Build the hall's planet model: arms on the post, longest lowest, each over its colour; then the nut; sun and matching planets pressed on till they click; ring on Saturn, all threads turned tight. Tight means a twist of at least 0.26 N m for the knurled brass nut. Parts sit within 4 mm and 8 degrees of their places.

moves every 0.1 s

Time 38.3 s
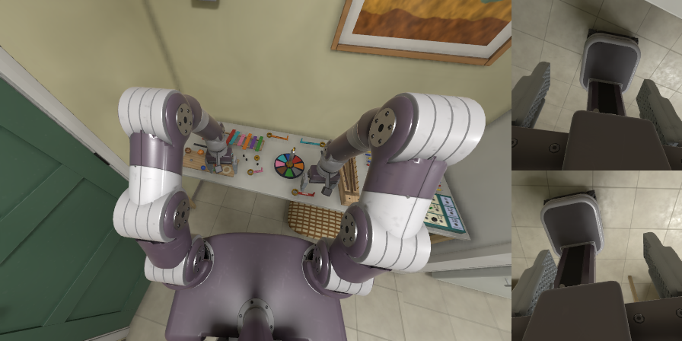C556 R560655328500600500600500494094e553540290 L464656353500600500600500495094e459547307 E502556

R500499499500500500497 L500499499
R505501498500505500500
R514505496500512500492
R527509494500522500500
R540513492500531500492
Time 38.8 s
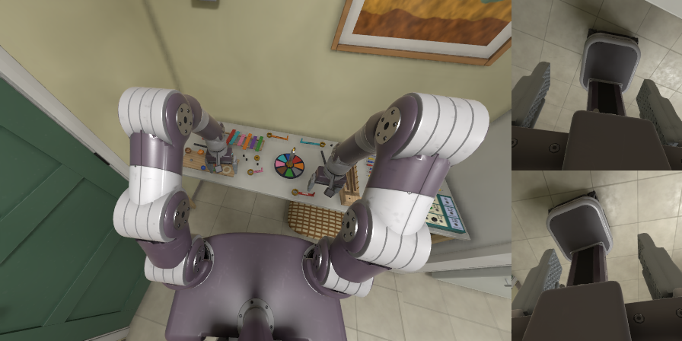C556 R566657327500600499597500476083e556541292 L465656353500600500600500495094e459547307 E502556

R548516489500538499500
R551517487500542499494
R549517481500544499500
R545516474500545499497
R539514465500545498500
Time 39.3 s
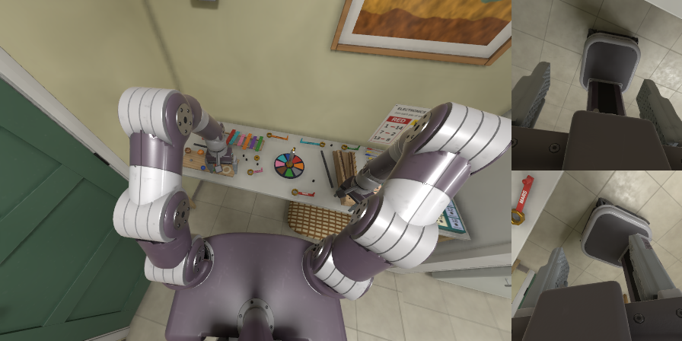C556 R592667317499600500546500411066e572547293 L464656353500600500600500495094e458547307 E502556

R534511457500544498500
R527509450500544499500
R522508444500543499500
R518507440499542499500
R517506438499542499500
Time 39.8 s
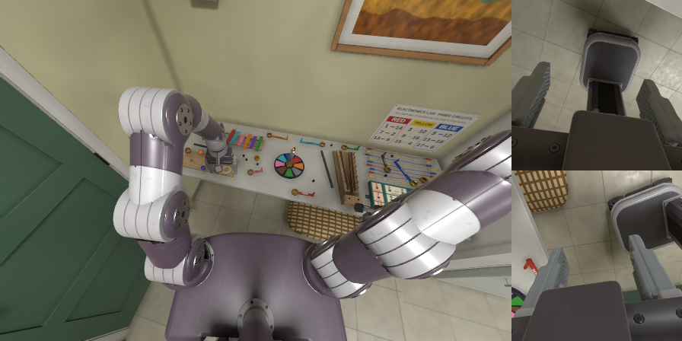C556 R605672289499600501468500405066e585549281 L464656353500600500600500495094e458547307 E502556

R516506438499542499500
R516506438499542499500
R515507438499541500500
R515507438499541500500
R515508438499542499500
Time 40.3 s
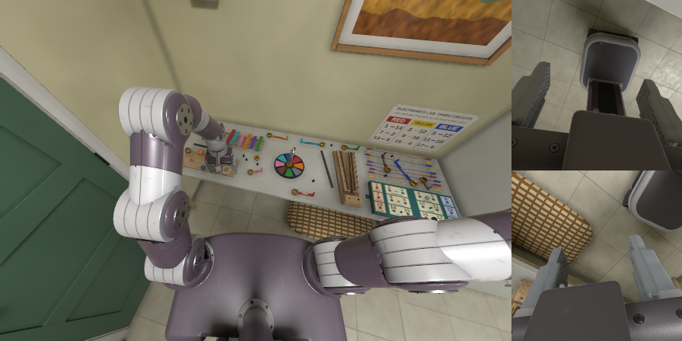C556 R613676258499600501411500455066e594552260 L464656353500600500600500495094e458547307 E502556

R516509439499542499500
R518514441499542500500
R520519443499542500500
R521524446498542500500
R523528450498542500500
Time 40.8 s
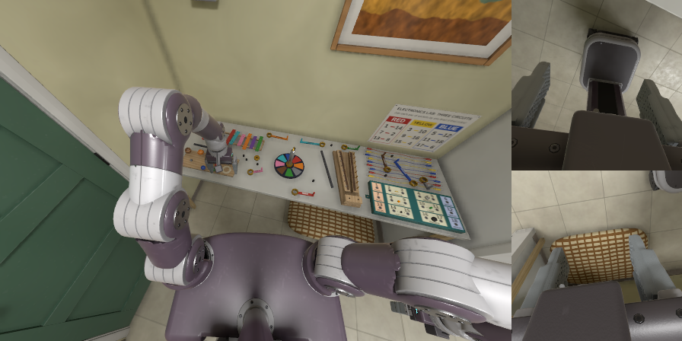C556 R623685231499600501403499523066e602562238 L464656353500600500600500495094e458547308 E502556

R524532454499542500500
R524535456499541499500
R524535460499537499500
R522532464499534499500
R518525472499528499500
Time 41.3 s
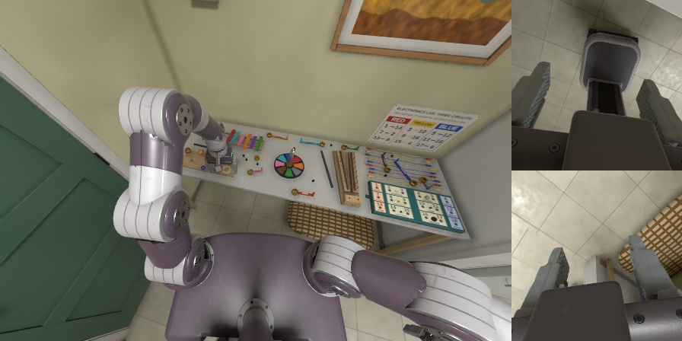C556 R636705207499600501447499585066e609583223 L464656353500600500600500495094e458547308 E502556

R512517480499520499500
R507509489499511499500
R502503496
hold
hold
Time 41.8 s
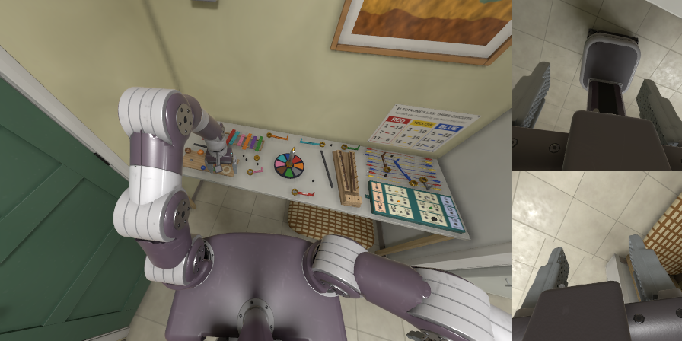C556 R639708203500600501459499591066e610590220 L464656353500600500600500495094e458547308 E502556

hold
L499500500
hold
R499498501
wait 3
B499498502
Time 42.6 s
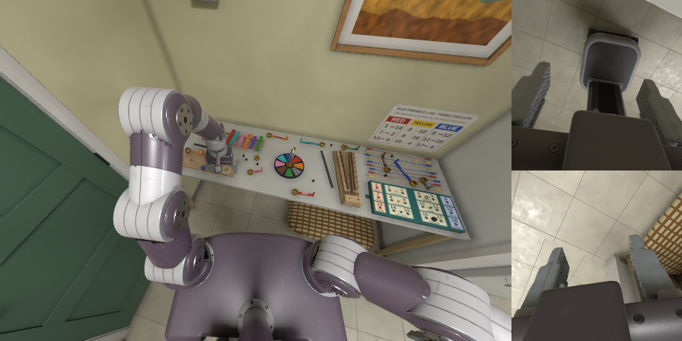C556 R639708203500600500459500591066e611590220 L464656353500600500600500495094e458547308 E502556

B497493508
B494485517
B491477526
B489470533
B487463541
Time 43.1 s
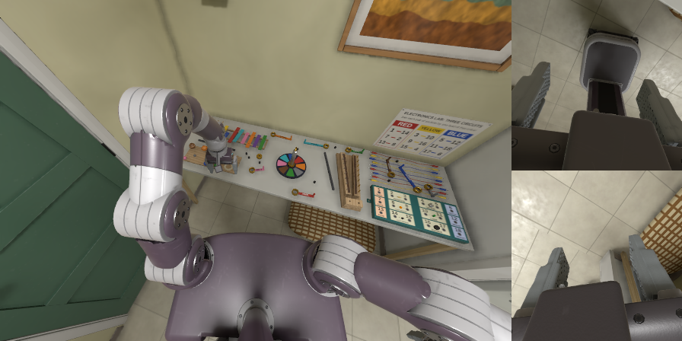C556 R639708203501600500459500591066e612590220 L465656353500600500600500495094e459547308 E502556

B484457548
B482451554
B481446560
B481442565
B479438568
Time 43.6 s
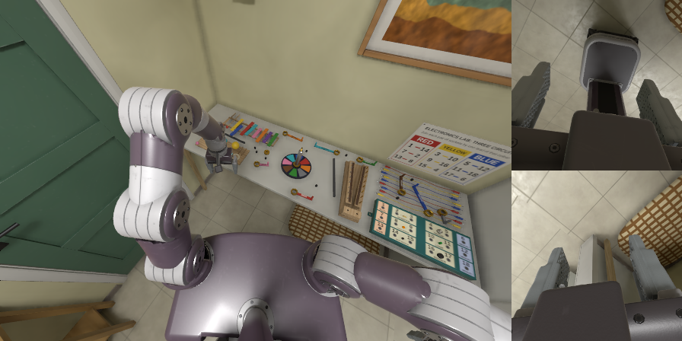C556 R639708203500600500459500591066e615590222 L465656353500600500600500495094e461547306 E502556

B478435571
B478433574
B478432575
B477432575
R499499501 B478433574
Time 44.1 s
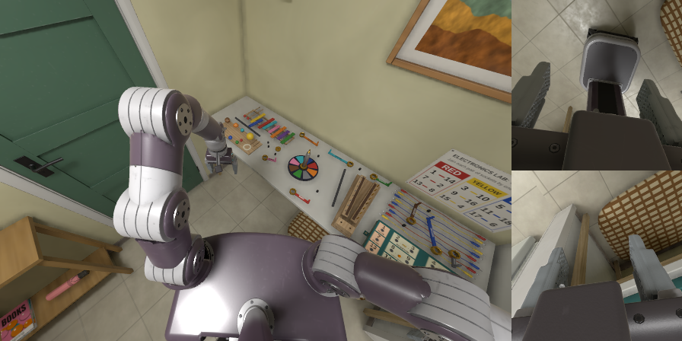C556 R639708203500600501459500591066e611590221 L464656353500600500600500495094e458547308 E502556

B479435572
B479438570
B480441566
B481445561
B482450555
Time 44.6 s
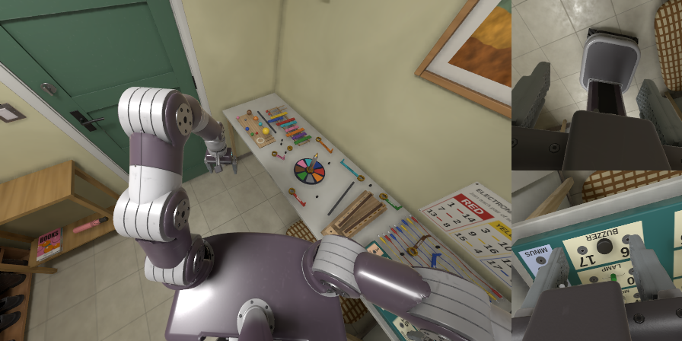C556 R639708203500600500459500591066e610590221 L464656353500600500600500495094e458547308 E502556

B484456549
B486462543
B489469535
B491476527
B493483519
